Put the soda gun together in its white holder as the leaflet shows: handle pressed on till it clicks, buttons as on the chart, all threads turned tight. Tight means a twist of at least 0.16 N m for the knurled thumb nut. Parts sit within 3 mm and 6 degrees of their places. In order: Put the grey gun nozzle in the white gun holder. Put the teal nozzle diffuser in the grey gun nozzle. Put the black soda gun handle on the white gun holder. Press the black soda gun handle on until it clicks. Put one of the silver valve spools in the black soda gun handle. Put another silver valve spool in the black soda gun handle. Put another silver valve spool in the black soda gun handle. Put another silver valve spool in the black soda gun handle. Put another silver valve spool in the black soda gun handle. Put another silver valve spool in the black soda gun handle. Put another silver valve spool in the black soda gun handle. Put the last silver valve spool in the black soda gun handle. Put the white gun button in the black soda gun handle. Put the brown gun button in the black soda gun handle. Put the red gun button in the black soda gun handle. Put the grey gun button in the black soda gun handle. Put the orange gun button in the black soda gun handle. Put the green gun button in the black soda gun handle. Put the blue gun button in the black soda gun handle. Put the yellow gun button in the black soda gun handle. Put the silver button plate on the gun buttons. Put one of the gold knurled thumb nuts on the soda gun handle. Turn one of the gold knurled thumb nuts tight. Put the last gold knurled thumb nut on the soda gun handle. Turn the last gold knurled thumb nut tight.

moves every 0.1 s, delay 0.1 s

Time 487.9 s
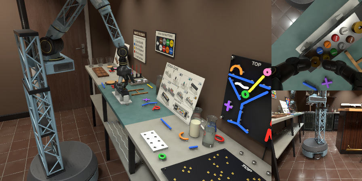C521 R477633603500600500537500593020t500476658i530624658m500520660r470623658e424461603

R501500498500503499500m500495500
R500499499500503500500m500495500
R500500500500503500500t500501499m500499499
R500500500500504500500t500503498i500499500m500496497r500497503
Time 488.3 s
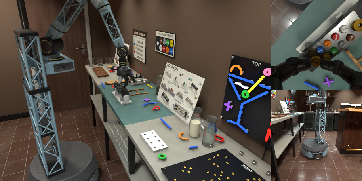C521 R477633602501600500541500591016t500477658i530623658m500516661r470625657e424460603

R500500499501518500500i500497502m500496497r500494505
R500500500501539500500t500503499i500497503m500495498r500493506
R500500500500553500500t500503499i500499501m500494498r500493505
R500500500500557501500t500503499i500499500r500492506
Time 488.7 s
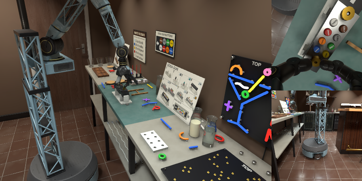C521 R477633602501600500578499563014t500478657i530618663m500516660r470618663e425460608

R500500500500558501500t500504499i500497502m500493497r500492506
R500500499500558500500t500505498i500497502m500492496r500492505
R500501499500557500500t500506498i500492505m500491496r500493505e505503532
R499501499500557500500i500492505m500490495r500493504
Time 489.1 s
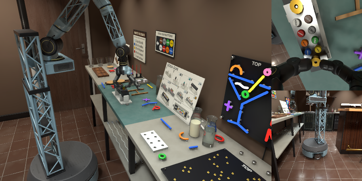C521 R477633601500600500599500484014t500479657i530613666m500516660r470608669e427461620

R499501500500557500500t500507497i500492505m500489495r500493504
R499501500500557500500i500492505m500488494
R499501500500557501500i500492505r500494503
R499501500500557501500t500507497i500492504r500494503
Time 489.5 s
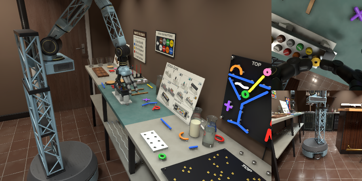C521 R477633601500600500555500417013t500479658i530603672m500516660r470601673e428463632

R499501500500556501500
R499502501499555500500i500496502r500496502
R499502501499554500500i500496502r500497501
R499502501500553501500
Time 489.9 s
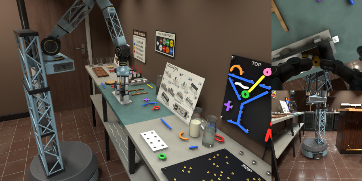C521 R476633601500600500478500402013t500479658i530597675m500516660r470596676e430467645

R499502501500551501500
R499502501500550501500
R499502501500549500500
R499502501500549500500
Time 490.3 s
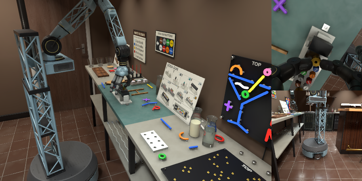C521 R476633601500600500418500442013t500479658i530595676m500516660r470595676e431472655

R499502501500547501500
R499502501500534501500
R499502501500515501500
hold
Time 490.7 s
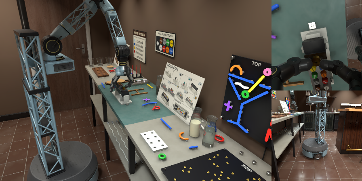C521 R476633601500600500401500488013t500479658i530595676m500516660r470595676e432476662

hold
R499502501499498500500t500505497m500492496
R499502502499497500500t500501499m500498499
R499502502500496500500t500499500m500501500
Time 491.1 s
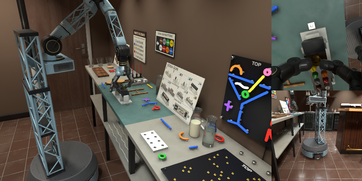C521 R476633601500600499401500487013t500479658i530595676m500516660r470595676e431476663

R499502502500493500500
R499501500500478500500t500498500m500502500e500496493
R499501499500462500500
R500501499500453500500t500496500m500504500
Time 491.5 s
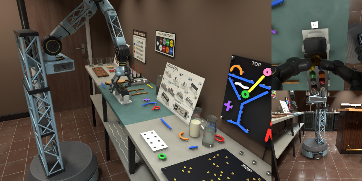C521 R476633602500600500409500458017t500477658i530595676m500517660r470595676e431474660

R500500498500451500500t500496500
R501499499500449500500t500497500
R501499500500448500500t500501500i500512494m500502500r500512494
R501499500500448500500i500519490r500517491
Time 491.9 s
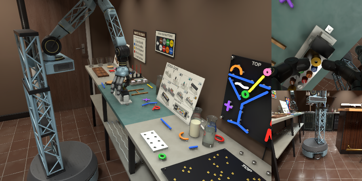C521 R476633601500600500460500408023t500474658i530597676m500521660r470597675e430469648

R500500500500448500500i500519489r500517490
R501500500500448499500i500513491r500516489
R501500500500448499500i500506495r500513490
R501499500500448500500i500505496r500510493
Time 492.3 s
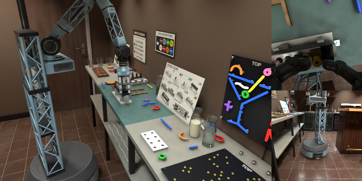C521 R477633601501600500534499406022t500476658i530615665m500521660r470618662e429464636

R500499500500448500500i500505496r500506495
R500500501500448500500
R500500500500448500500i500505496r500501499
R500499500500448500500i500505496
